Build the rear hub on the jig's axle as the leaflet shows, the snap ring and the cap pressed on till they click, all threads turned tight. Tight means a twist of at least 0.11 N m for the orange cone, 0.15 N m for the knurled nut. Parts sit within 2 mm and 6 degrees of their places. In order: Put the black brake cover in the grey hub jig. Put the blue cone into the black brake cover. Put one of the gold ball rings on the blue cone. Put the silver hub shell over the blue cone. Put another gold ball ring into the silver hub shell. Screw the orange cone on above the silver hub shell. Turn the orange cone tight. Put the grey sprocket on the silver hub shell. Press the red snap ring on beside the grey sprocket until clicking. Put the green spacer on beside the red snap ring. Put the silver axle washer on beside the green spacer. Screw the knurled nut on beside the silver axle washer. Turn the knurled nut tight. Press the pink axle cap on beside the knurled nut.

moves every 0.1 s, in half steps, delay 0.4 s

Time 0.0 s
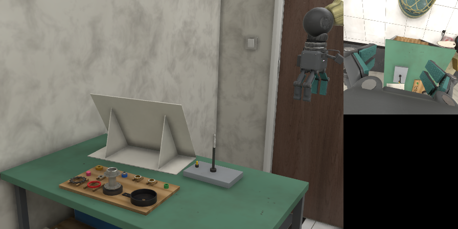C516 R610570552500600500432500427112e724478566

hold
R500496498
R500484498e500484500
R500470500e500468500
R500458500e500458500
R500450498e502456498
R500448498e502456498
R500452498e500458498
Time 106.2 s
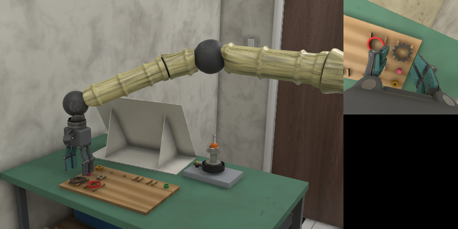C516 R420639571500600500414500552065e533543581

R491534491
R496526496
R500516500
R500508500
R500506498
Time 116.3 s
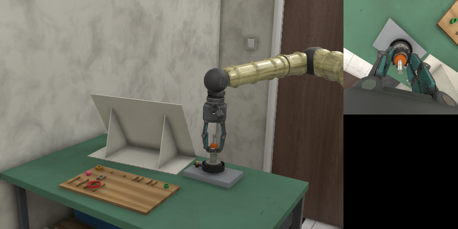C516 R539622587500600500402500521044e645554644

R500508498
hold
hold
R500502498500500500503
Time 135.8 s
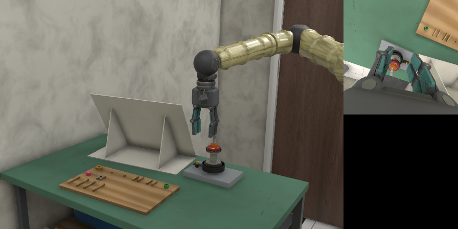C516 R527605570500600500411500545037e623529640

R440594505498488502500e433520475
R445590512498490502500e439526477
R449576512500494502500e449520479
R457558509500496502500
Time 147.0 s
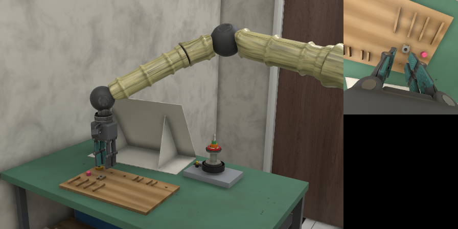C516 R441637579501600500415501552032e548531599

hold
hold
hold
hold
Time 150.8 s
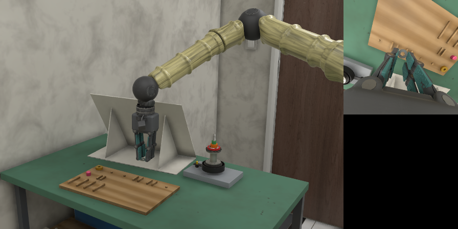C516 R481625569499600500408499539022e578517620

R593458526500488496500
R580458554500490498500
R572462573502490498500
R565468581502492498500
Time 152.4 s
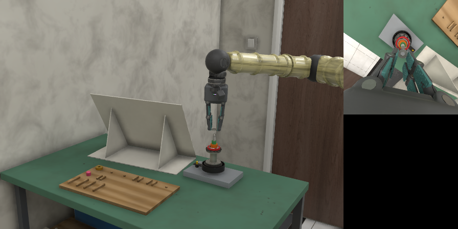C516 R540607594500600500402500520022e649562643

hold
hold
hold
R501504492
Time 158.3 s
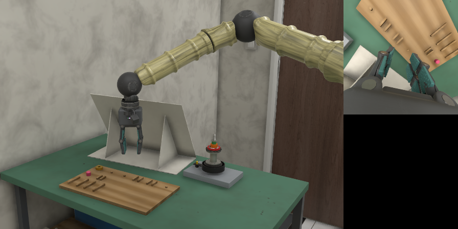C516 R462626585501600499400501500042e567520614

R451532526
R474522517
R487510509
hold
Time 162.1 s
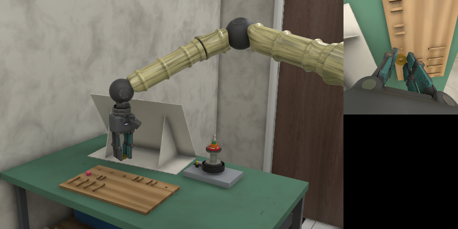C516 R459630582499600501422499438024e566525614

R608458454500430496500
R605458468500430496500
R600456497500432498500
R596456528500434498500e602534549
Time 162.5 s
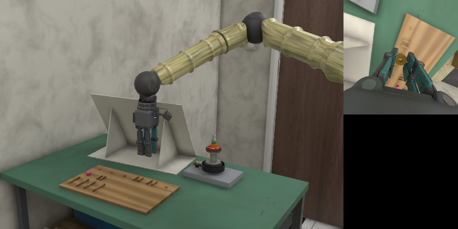C516 R482621570499600501462500407024e581521623

R594458552500438498500e618552551
R592462566502444498500e624566547
R586476565502460498500
R579490560502476498500
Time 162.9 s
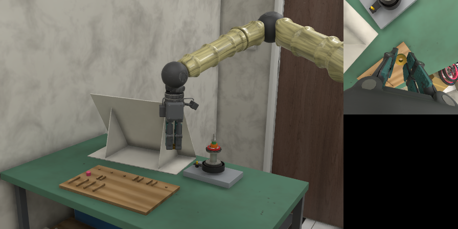C516 R505612563499600500513501401024e598521632

R566500549502488498500
R551506539
R531506525
R518504514
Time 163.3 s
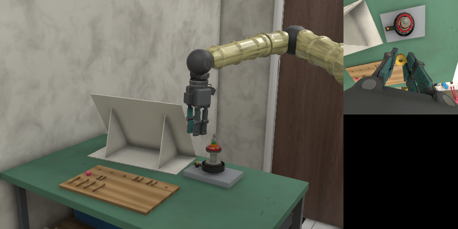C516 R525604575499600500551500414024e625535641

R507500505
hold
hold
hold
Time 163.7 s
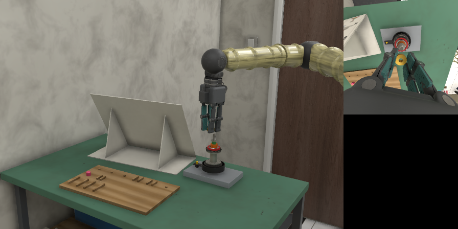C516 R536605583499600500555500417024e640549644

hold
hold
hold
hold
hold
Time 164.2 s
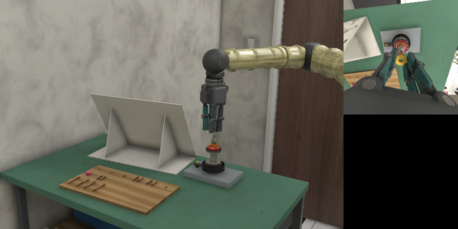C516 R537605584500600500555500417024e642550644

R504502504502500498500
R509506509502500496500
R511508511502500496500
R509508509
R504508504
R502508500
R502506498
R500508498
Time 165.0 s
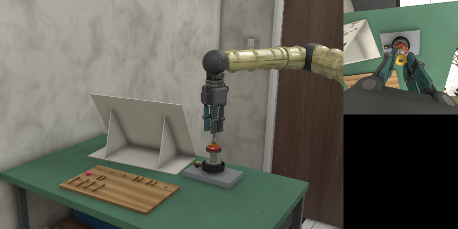C516 R538606586502600501555500417024e643551644

R500512498
R500516498
R500518498
R500514498
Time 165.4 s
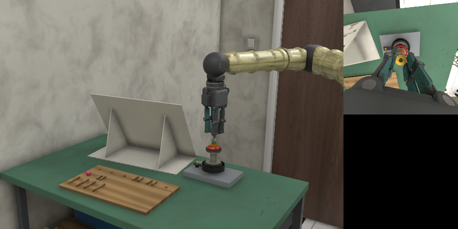C516 R539608587502600501555500417024e643552644

R500508498
R502506498
hold
hold
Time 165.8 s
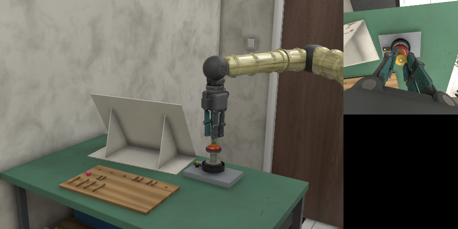C516 R539612587503600501555500417024e643552644

R500500498500516500500
R500500498498536500500
R500500498498564500500
R500500498500590500500
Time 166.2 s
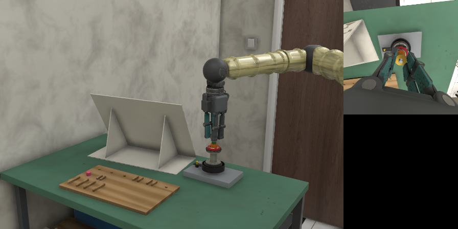C516 R539613587502600501555500417024e643552644

R500500498500602500500
R502500498498602500500
R502500496498602500500
R502500496498604500500
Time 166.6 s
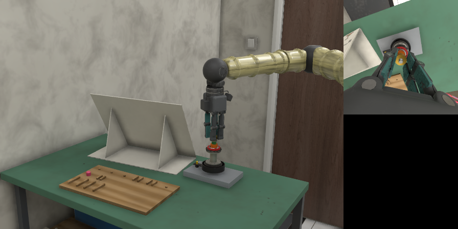C516 R539613587502600500538500408024e644552644

R500500496498604500500
R500500496498604500500
R499500494498602500500
R499500494498600500500
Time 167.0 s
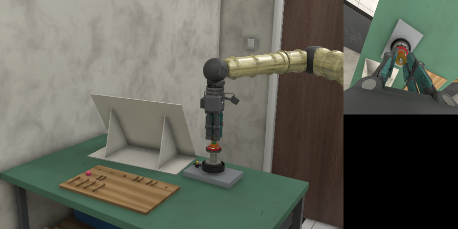C516 R539613587502600499455500411024e644553644

R499500494498600500500
R499500494498600502500
R497500494498594502500
R497500494498576502500
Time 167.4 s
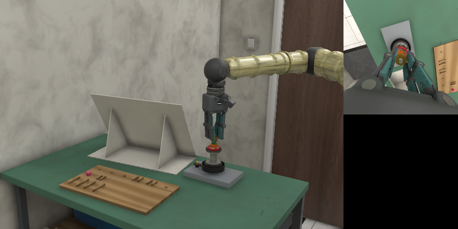C516 R539614587501600498405500468024e645554644

R497500494498554502500
R497500494498528502500
hold
hold
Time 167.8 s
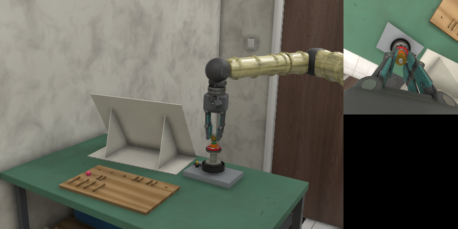C516 R540614587499600499409500541024e646555644

R500498496500500500500
hold
hold
hold
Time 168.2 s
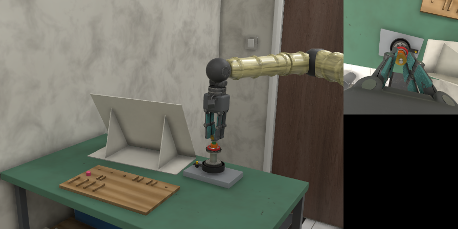C516 R540614587498600499422499563024e647556644

hold
R500498498500500500500
hold
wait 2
R498500496500482500512
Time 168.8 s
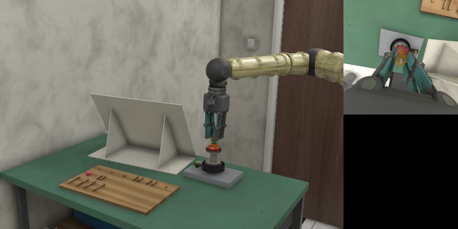C516 R540614587498600499422499563024e647556644

R498500496500462500500
R497500494500434500500
R498500496500412500500
R500500500500402500500
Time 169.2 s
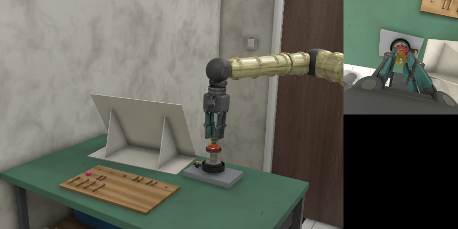C516 R540614587498600499422499562024e647556644

R500500500500400500500
R500498498500400500500
R500498498500400500500
R502498498500400502500
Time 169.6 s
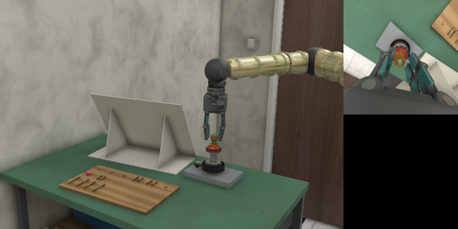C516 R539614587499600498401500513036e646555644

R502500500500400502500
R500500500502400500500
R500500498502400500500
R500498498502400500500
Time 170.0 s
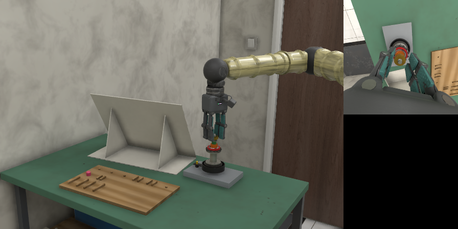C516 R539614587501600497414500449036e645554644

R502498498500400500500
R500498498500398500500
R500500500502400500500
R500500500502400500500
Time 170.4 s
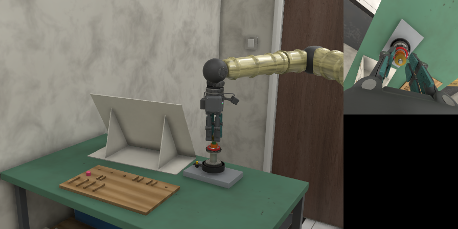C516 R539614587502600499483499402036e644553644

R500498498500400500500
R500498498500400500500
R500500498500400502500
R500500498500400502500
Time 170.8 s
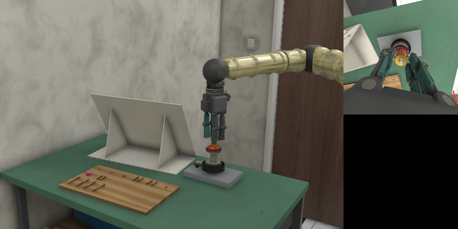C516 R539614587503600501556500417036e643552644

R502498500502400500500
R502498500502400500500
R500500498500400500500
R500500498500400500500
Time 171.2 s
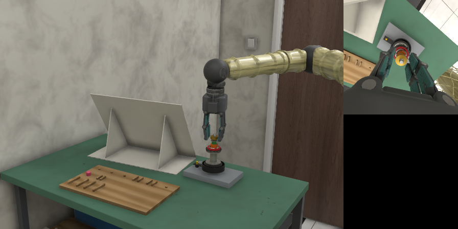C516 R539614587501600502598500478036e644553644

R500498498500400500500
R500498498502400500500
R500500498502414500500
R500500498500436500482
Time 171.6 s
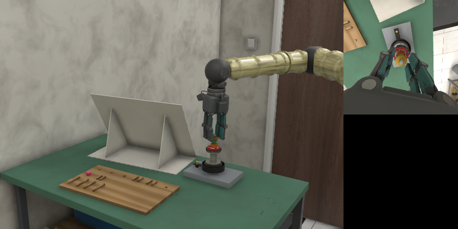C516 R539614587499600502586500552036e645554644

R500498500500474500500
R502498500500516500500
R500498498500554500500
R500498498500584500500
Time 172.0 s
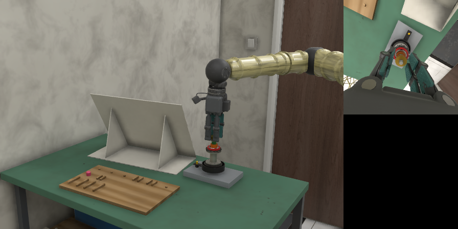C516 R539614587498600502534499594036e645554644

R500500498500598500500
R500498496500600500500
R500498496498600500500
R500500496498600500500
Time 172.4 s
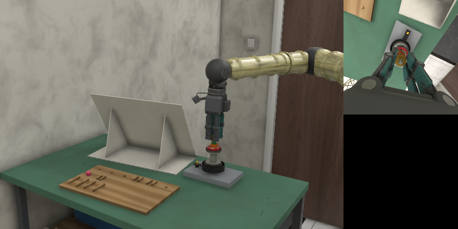C516 R539614587499600502552499585024e646554644

R500500496500600500500
R500500496500600500500
R500500496500602500500
R500500496498604500500
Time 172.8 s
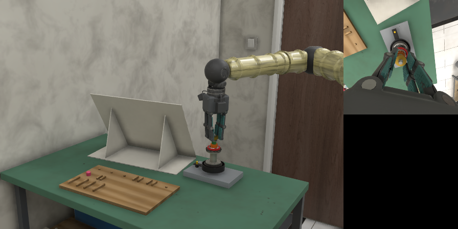C516 R539614587500600502593499536024e645553644

R500500496498604502500
R498500496500606500500
R498500496500606500500
R498500496498606500500
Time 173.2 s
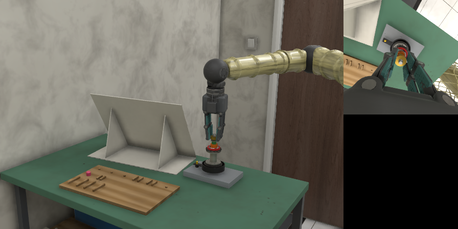C516 R540614587502600502588499453024e643552644

R498500496498604502500
R498498496500604500500
R498498496498604500500
R498498496498604502500
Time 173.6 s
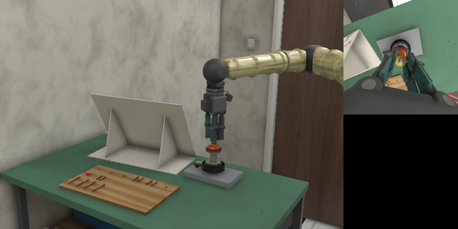C516 R540614587503600501537500407024e643552644

R498498496500602502500
R498498496500600500500
R498498496498600500500
R498498498498600502500
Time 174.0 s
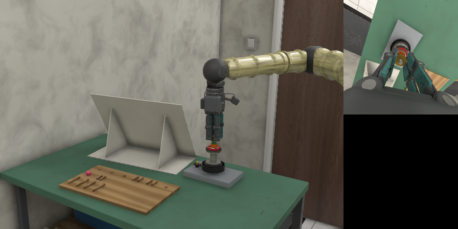C516 R540614587502600498452500412024e644553644

R498498498500596500500
R498498498500580500500
R498498496498558502500
R498498498498532502500
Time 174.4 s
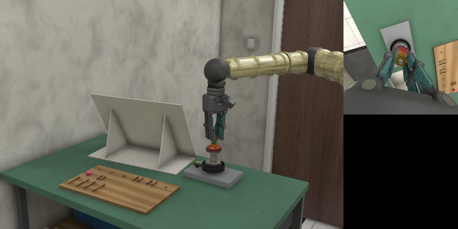C516 R540614587501600498405500469024e646555644

hold
hold
R500500498500500500500
hold
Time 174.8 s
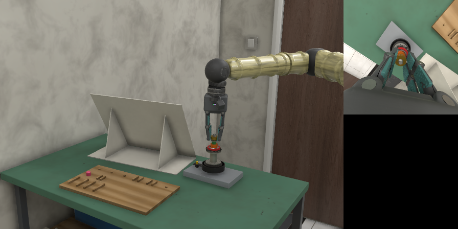C516 R540614587499600498402500522024e646555644

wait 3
R500498498500484500512
R498498498500464502500
R498498498500436502500
R500500498500414500500
R500500498502404500500
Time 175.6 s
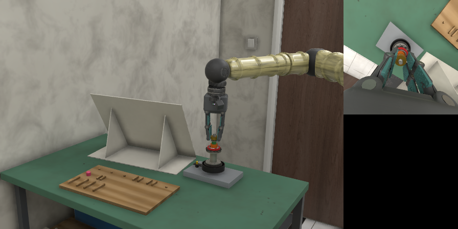C516 R540614587499600498403500524024e647556644

R500500498502400500500
R502500498500400500500
R502498498500400500500
R500498500502398500500
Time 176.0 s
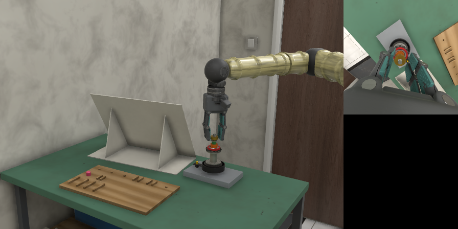C516 R539614587500600497402499479036e646555644

R500500500502398500500
R500500498500396500500
R502498498500396500500
R502498498500396502500
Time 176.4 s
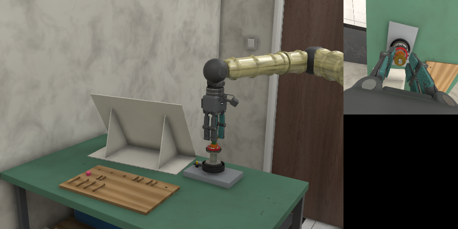C516 R539614587502600498443499418036e645554644

R500498498500396502500
R500500500502396500500
R500500500502396500500
R500498498500396500500
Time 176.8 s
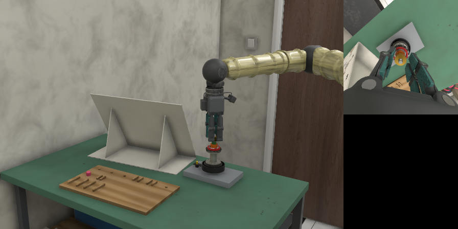C516 R539614587503600499509499400036e644553644

R500498498500398500500
R500498498502400502500
R500500500502402502500
R500500500500402500500
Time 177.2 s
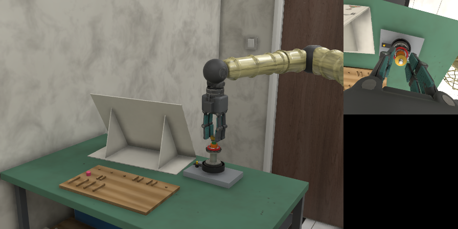C516 R539614587502600502583499444036e643553644

R500498498500400500500
R500498498500400500500
R500500498502400500500
R500500498502408500500
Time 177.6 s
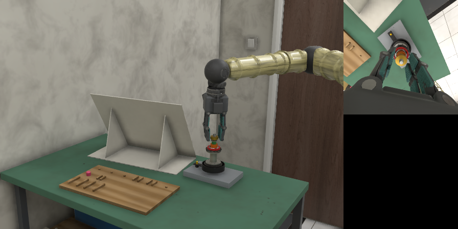C516 R539614587500600503599500517036e644553644

R502498498500426500500
R502498498500454500482
R500500500500494500500
R500500498500534500500
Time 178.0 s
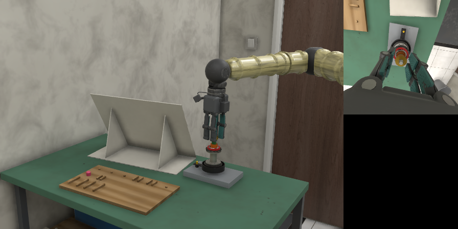C516 R539614587498600502560499580036e645554644

R500500498500570500500
R500500498500592500500
R500500498498600500500
R500500496498602500500
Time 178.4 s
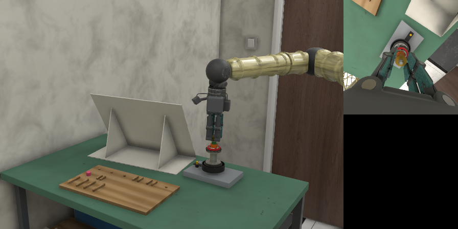C516 R539614587498600501530499595025e646555644

R500500496500602500500
R500500496500600500500
R500500496500600500500
R500500496500600500500
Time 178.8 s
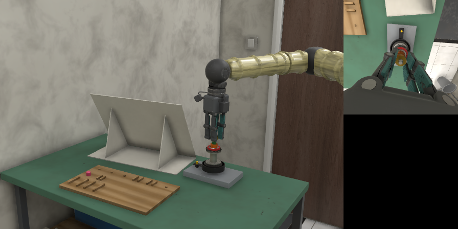C516 R539614587499600502580499560024e645554644

R498500496498602500500
R498500496498604500500
R498500496500604500500
R498500496500606500500
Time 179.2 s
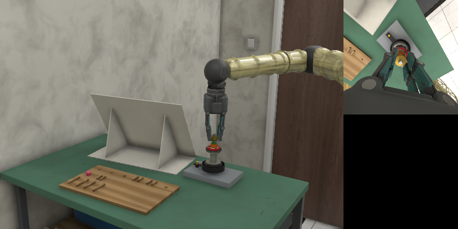C516 R540614587501600503599499489024e644553644

R498500496498606502500
R498500496498606502500
R498500496498604500500
R498500496498604500500
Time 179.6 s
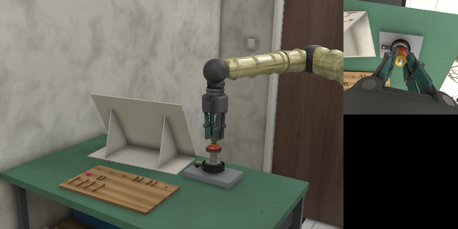C516 R540614587503600501563499422024e643552644

R498500496498604500500
R498500496498602500500
R498500496498600500500
R498500496500600502500
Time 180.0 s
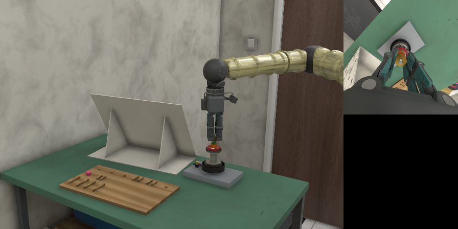C516 R540614587503600499489500401024e644553644

R498500498500600502500
R498500498498600500500
R498500498498588500500
R498500498498570502500
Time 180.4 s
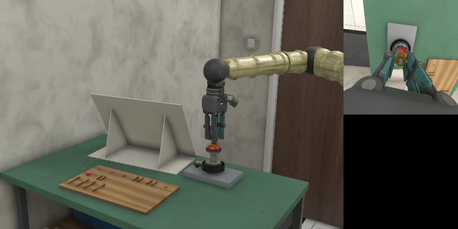C516 R540614587502600498423500437024e645554644

R498500498498546502500
hold
hold
R498500498500498500512
